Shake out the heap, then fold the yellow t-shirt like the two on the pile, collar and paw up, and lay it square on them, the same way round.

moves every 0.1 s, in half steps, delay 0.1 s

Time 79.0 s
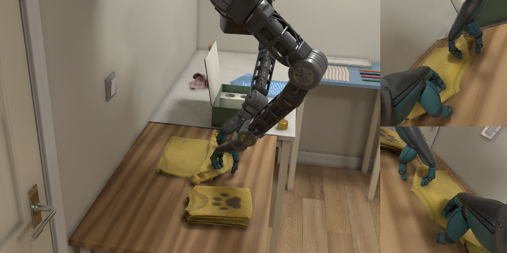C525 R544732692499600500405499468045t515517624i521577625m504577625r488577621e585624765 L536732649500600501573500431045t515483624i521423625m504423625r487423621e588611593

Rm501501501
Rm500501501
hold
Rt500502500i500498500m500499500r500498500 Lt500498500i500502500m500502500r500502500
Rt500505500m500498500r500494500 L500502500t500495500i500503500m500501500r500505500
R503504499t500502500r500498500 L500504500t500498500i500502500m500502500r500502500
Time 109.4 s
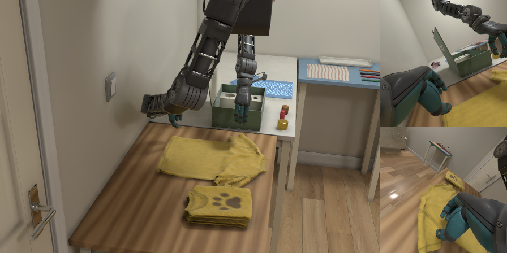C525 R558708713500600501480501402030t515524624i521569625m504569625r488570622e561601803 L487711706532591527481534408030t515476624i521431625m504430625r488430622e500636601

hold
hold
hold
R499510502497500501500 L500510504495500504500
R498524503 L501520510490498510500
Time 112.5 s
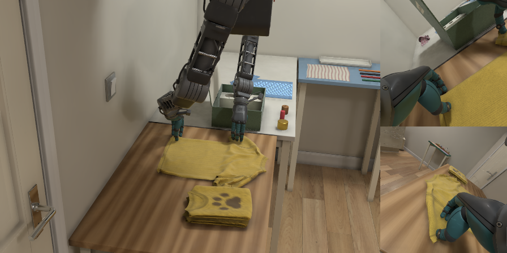C525 R556732718499600494480494402030t515524624i521569625m504569625r488569622e569612793 L487732715499600496480496402028t515474624i521432625m504431625r488432622e502637620

R499504497t502518495i500490497m500495498r500495500 L498504499499502502500t500497500m500503500r500502500
R499504497t503529490i500484495m500491498 L499504497t501489497i499506498m500503499r500502500
R499502497t503526490i499485495m500492498r500498500 L499504497t502479493i500512496m500507498r500503500
R499502497t501515494i499491497m500494499r500497500 L501506498t502475491i500514496m501507498
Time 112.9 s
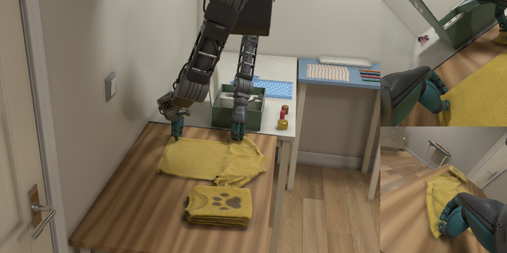C525 R556732717499600494480494402000t517547618i521558622m504561623r488564622e569612793 L486733714498600496480495402011t516463622i520439623m504435624r488436622e502637620

R499504497t500504499i499494499r500496500 L500506500t501485495i500509498
R500506500t500498502i500496500m500500501r500496500 L500506500t500495499i500504500r500503500
R500506500t500494503i501498500r500496500 L500508500t500500501i500502500m500500501r500503500
R502506501t500493504i501499501m500501502r500496500 Lt500503501i500501500r500503500
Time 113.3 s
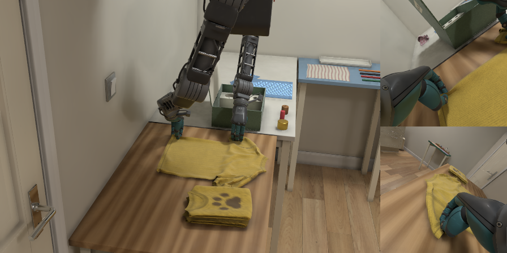C525 R556733717499600494480494402000t516546619i520557623m504559623r488560622e569613792 L486733714499600496480496402000t516456620i521443623m505440623r488439622e502637621

R501506503t500493503i500501501 L499506497t500504502i500499501r500503500
R501506503t499494503i500502502 Lt500505502i500498501
Rt500494502r500499500 Lt500505502i500497501m499498501
R501506503t500492502i500504501m500502501r500502500 L500506496t500506502i500496501r500499500
R500506500t499490502i500506501m500503501r500505500 L499506493t499508503i500495502m500497502r500496500
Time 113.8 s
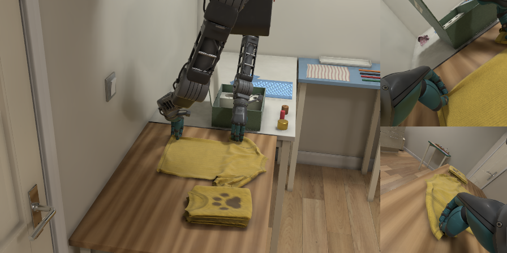C525 R556733716499600494480494402001t516542622i521556624m504559624r488557622e569613792 L486733715499600496480496402003t516460622i521443623m504441624r488443622e502637621

Rt499489502i500507501r500506500 Lt499509503i500495502r500495500
Rt499491503i500504502m500501501r500503500 L500506491t499506502i500495502r500499500
R500504500t500493503i500503501m500501501r500496500 Lt500498500i500499500m500501500r500504500
Rt501502501i500498500m500499500 L500506491t501491497i500504499m500503499
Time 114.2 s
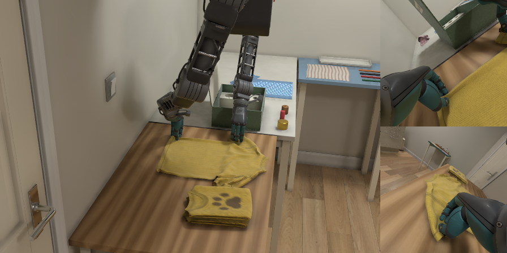C525 R556733716499600494480494402007t515538622i521560625m504561625r488561622e569613792 L486733714498600496480496402008t515463623i521441624m504439625r488440622e502637620

R500506500t502513496i500491497m500495498 Lt502484494i500508497m500505498
Rt503523490i500485495m500492497r500498500 Lt503478490i499512495m500506497
R499504497t503524488i499484494m500491497r500498500 L501504494t503476488i499514494m500507497
R499502497t503521489i499486494m500493498 L499506493t504475487i499515494
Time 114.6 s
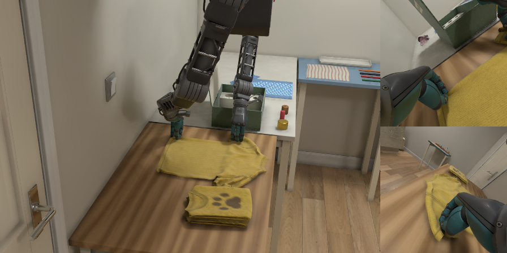C525 R556733716499600494480494402000t515548620i521555623m504555623r488557622e569614792 L486733714499600496480496402000t516456621i521443624m504443623r488444622e502637620

R499504497t504520489i499485493m500495498r500498500 L499506493t504474486i499517493m500506498
Rt504518490r500498500 Lt504474485i499518492m500507497r500501500
Rt504515492i499486494m501496499r500497500 Lr500502500
Rt503510496i499490497m501498500r500498500 L499508493t504474485i499519492m501507497
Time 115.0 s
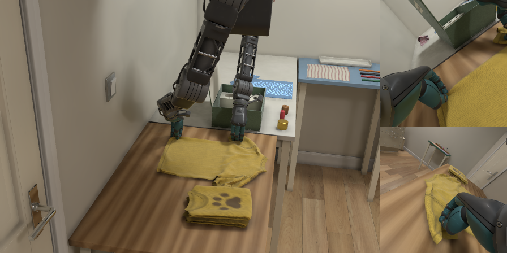C525 R555733716499600494480494402000t514550619i521555624m504553623r488554622e568614792 L486733713499600496480496402000t516455621i521442624m504445623r488444622e502637620

Rt501492506i500500502m500500503r500495500 Lt504473485i499520492
Rm500499502r500495500 Lm501507497r500501500
Rt501495504i500498501m500498502r500495500 L498506495
Rt500501501i500496500m500496500 Lm500508497r500501500
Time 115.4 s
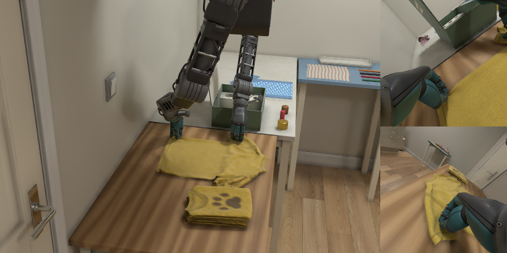C525 R555733715499600494480494402000t515546624i521555625m504552625r487548622e568614792 L486733714498600496480496402000t516453621i524443624m504445623r488446622e502637619

Ri500495500m500495500 L504508493498500499500t504474485r500501500
R500506500i500494499
Rt501502500i500494498m500498499 Li496520491r500501500
R501506503t502515494i498488495m501495497 Lm501508496
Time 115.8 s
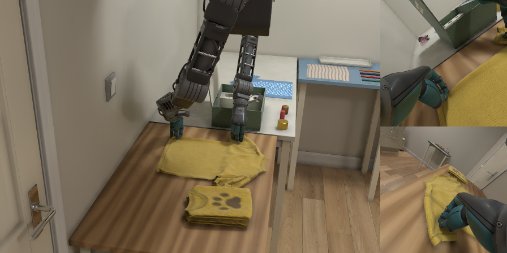C525 R555733715499600494480494402000t515545625i522553626m504549626r487547622e568614792 L486733713499600496480496402000t516453621i523443624m504445624r488447622e502637620

Rt504529485i497480491m501491494 Lt504473484
R501504503t506537478i497475487m501488493 Lt506473485
R499504502 L496506495
Rt506533480
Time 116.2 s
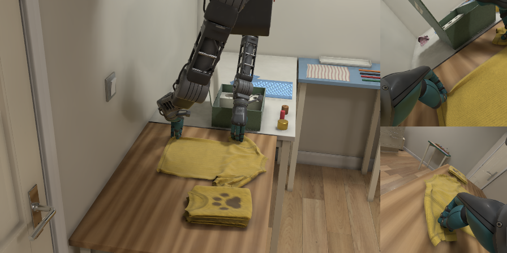C525 R556733715499600494480494402000t514550623i522552626m505549625r487547622e568614792 L487733713499600496479496402000t514453621i517441625m504444624r488447622e502637619

Ri497476488 L496506495
Lt506473484i502523490m500510495
hold
R499506502 Lr500501500
Lt504473484
